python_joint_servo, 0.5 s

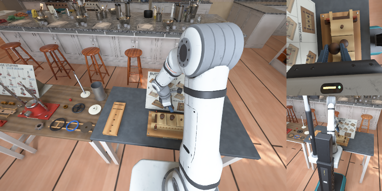R joints -15 23 123 -35 47 133, 473 12 970, -1 -44 -90, -100 2 0, 30. Torso joints 531. Base. Camera 4 157 1563, 69 6 -72, 8 -100 0
arm.servo_j([-0.256, 0.396, 2.149, -0.609, 0.822, 2.319])
arm.gripper.move(0.030)
torso.move(0.531)
base.move(0.000, 0.000, 0.000)

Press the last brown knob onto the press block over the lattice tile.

arm.servo_j([-0.085, 0.384, 2.294, -0.765, 0.675, 2.340])
arm.gripper.move(0.001)
